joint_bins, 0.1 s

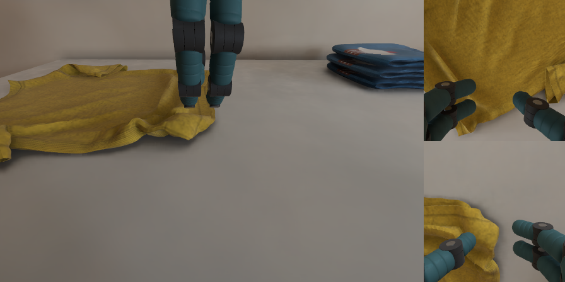R joints 122 42 -84 121 97 -77 -85, 353 13 876, -1 5 -100, -99 -16 0, 36, tips 0 -27 145, 12 26 147, -12 26 146. L joints 122 65 -81 96 -75 92 113, 528 170 963, 0 1 -100, 57 82 1, 36, tips 0 27 146, 12 -26 146, -12 -26 147. Torso joints 392. Base. Head 0 37. Camera 183 0 930, 80 0 -60, 0 -100 0

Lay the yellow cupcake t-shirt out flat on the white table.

127 126 127 127 127 128 126 72 128 128 128 128 128 128 128 128 128 126 119 128 120 125 127 142 72 128 128 128 128 128 128 128 128 128 129 128 128 128 128 128
